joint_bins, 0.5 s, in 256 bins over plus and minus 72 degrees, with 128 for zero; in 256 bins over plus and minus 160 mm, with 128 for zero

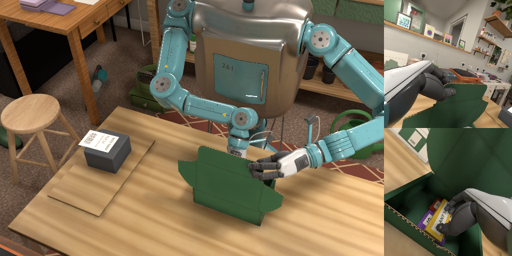R joints 77 -7 -85 83 25 -92 86, 514 117 763, 1 1 -100, 100 -1 1, 39, tips 16 20 125, 21 74 126, 5 75 125. L joints 48 61 -36 109 105 -23 25, 579 185 959, 11 -90 -42, -96 1 -28, 0, tips 17 -39 124, 22 -53 126, 4 -51 125. Torso joints 186. Base. Camera 1248 335 1728, -66 -32 -68, -42 91 -2

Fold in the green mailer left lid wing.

128 128 128 128 128 128 128 108 128 128 128 129 128 127 128 128 128 96 102 164 127 148 123 60 0 128 128 128 128 129 127 128 127 128 128 128 128 128
